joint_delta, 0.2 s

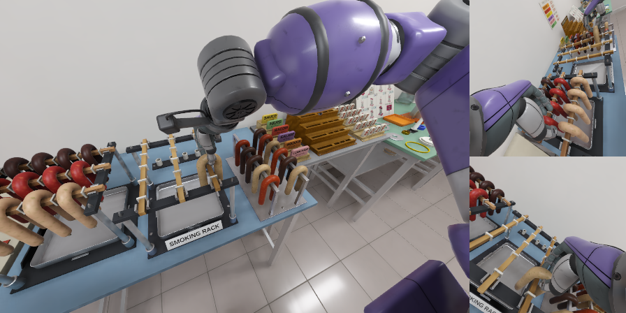R joints 143 42 -102 130 69 -79 87, 463 -80 1068, 4 -1 -100, 100 6 4, 18, tips 15 30 124, 23 63 125, 6 62 125, -10 43 56. L joints 129 75 -81 80 112 -81 -37, 507 404 1118, 0 0 -100, -71 71 0, 30, tips 15 -24 125, 24 -69 125, 6 -69 125, -10 -40 66. Torso joints 421. Base. Camera 169 -31 1312, 71 -28 -64, -37 -93 0

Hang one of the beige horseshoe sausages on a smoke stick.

R468498479512449509526485t500510497i499497498m500493497r500500500 Lt500500500i500501500m500500500r500500500 B500500500
